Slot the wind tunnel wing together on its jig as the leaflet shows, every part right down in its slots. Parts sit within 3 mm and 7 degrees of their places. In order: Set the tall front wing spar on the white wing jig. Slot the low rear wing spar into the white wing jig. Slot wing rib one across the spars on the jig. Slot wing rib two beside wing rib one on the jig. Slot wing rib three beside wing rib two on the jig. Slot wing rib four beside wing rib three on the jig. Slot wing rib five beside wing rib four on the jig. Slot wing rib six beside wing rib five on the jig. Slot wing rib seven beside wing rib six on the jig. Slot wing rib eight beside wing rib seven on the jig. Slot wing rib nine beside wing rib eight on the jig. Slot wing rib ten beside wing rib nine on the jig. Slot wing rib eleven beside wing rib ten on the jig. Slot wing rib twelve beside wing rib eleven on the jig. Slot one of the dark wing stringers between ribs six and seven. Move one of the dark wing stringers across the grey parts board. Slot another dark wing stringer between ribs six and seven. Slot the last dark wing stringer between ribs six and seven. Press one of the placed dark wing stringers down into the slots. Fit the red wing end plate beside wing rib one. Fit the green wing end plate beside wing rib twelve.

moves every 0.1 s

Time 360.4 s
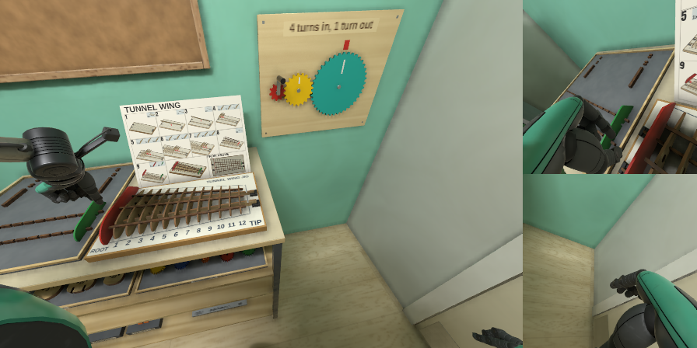C539 R621649256500600500525500597096t515488623i521606624m504606625r487607622l472604602e618541172 L387584327493599509591510460004t515467625i515439625m507456574r490460566l478461559e391495244 E515530

L494500500500520501500e495504477
L494500501500520500500e495505477
L493500501500520500500e498502480
L493499501500519500500e497506479
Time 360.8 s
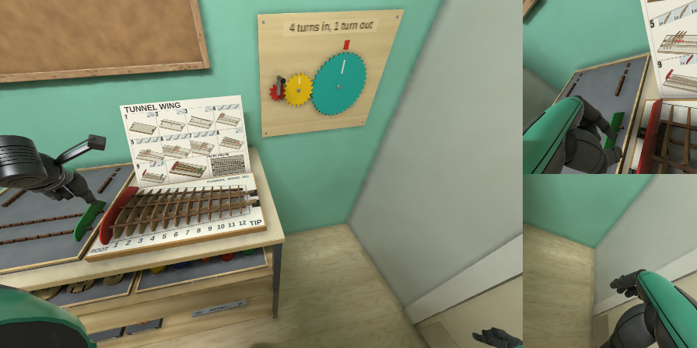C539 R621649256500600500525500597096t515488623i521606624m504606625r487607622l472604602e618541172 L384584327496599510576510435004t515467625i515439625m507456574r490460566l478461559e390496235 E515530

L494499500501520501500e496507480
L494500500501520500500e500503484
L493499500500520501500e500502486
L494500501500519500500e499505488
